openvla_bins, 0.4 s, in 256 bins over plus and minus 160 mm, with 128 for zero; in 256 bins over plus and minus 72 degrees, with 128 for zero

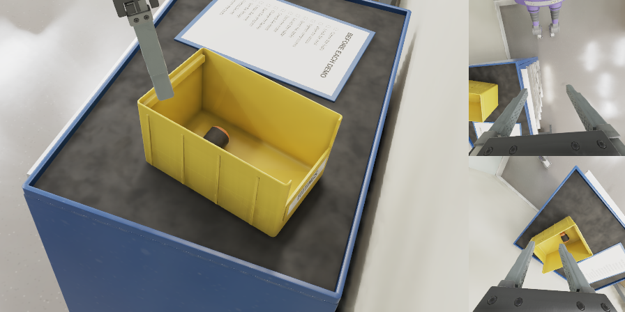R -83 -92 586, 14 66 74, -28 -69 67, 50. L -406 -210 615, -6 65 76, -94 -30 18, 80. Camera 1591, 6 -65 -76

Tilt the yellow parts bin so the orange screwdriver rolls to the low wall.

125 137 173 129 178 167 159 128 128 128 128 128 128 255
